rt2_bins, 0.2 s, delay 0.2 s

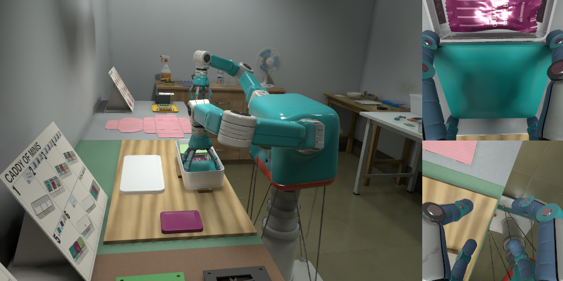R 331 -442 993, 1 0 -100, -90 43 0, 64, tips 0 -39 123, 38 0 123, 0 38 123, -39 0 123. L 397 131 856, -7 1 -100, -70 -71 4, 126, tips 0 79 120, 78 0 120, 0 -78 120, -79 0 120. Base. Camera 569 1295 1323, -17 -94 -30, -99 16 5

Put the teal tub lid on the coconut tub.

0 128 128 128 128 128 128 125 128 128 128 128 128 128 128 128 128 128 128 128 128 128 128 128 128 128 0 128 129 127 129 128 127 128 127 126 127 128 127 128 128 128
